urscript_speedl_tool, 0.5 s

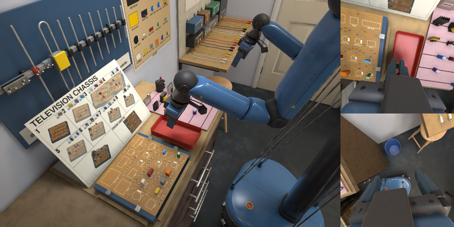R 346 590 1018, -23 96 19, 64 0 77, 94. L -21 594 568, -23 96 13, 48 0 88, 12. Base. Camera 707, -3 69 72, 100 4 0

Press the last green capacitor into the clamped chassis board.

speedl(in_tool([0.000, 0.000, 0.000, 0.00, 0.00, 0.00]), a=5) # right
rq_move(0) # right
speedl(in_tool([-0.027, -0.205, 0.001, 0.00, 0.00, 0.00]), a=5) # left
rq_move(255) # left
set_base([0.000, 0.000, 0.000])
